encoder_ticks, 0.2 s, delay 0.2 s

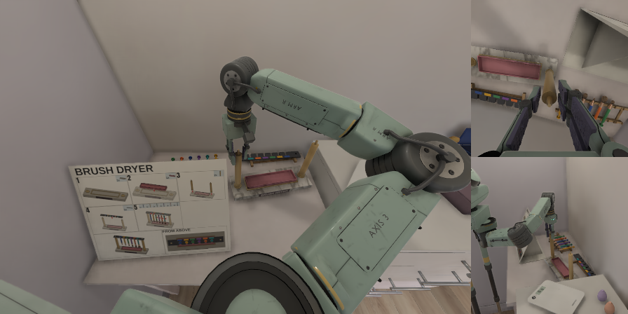R joints 45 106 -68 117 -66 101 -137, 596 119 197, 0 0 -100, -58 81 0, 31. Torso joints 610. Base. Camera 234 23 563, 68 20 -71, 28 -96 0
2555,3250,1273,3383,1302,3199,487,31,610,0,0,2048

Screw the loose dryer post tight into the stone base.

2553,3245,1276,3383,1298,3204,348,18,611,0,0,2048
